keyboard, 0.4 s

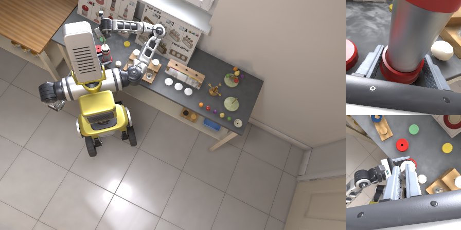R -230 1425 963, -23 91 34, 83 0 55, 9. L -231 1710 961, 74 38 56, 60 0 -80, 65. Base. Camera 1734, 13 94 31, 99 -14 0

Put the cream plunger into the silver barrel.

R> a1 f10 x9 L> x17
